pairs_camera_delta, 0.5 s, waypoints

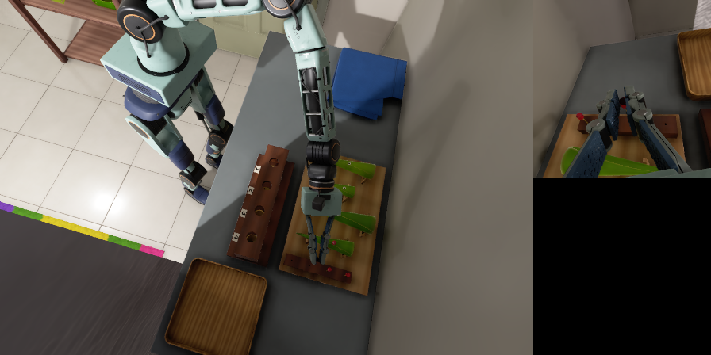R 137 209 776, -2 98 19, -100 -1 -1, 10. Base. Camera 950, 4 -35 -94

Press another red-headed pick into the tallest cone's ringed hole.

position x=+50 y=-87 z=+16 rotation rx=+1.1 ry=-2.2 rz=-3.8 grip=-10 | base forward=+0 left=+0 turn_left=+0.0
